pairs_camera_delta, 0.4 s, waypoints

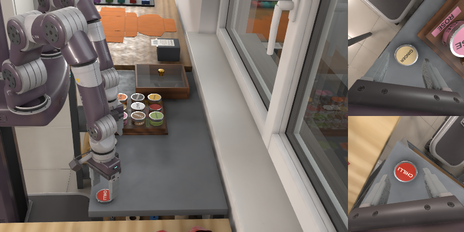R -208 214 1197, -6 83 56, -76 -40 51, 70. L -230 65 1420, -6 83 55, 81 -28 51, 70. Base. Camera 893, 6 -83 -55

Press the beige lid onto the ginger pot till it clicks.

R: position x=+0 y=+0 z=+0 | L: position x=-2 y=+22 z=+18 rotation rx=-0.1 ry=+0.1 rz=+0.0 | base forward=+0 left=+0 turn_left=+0.0
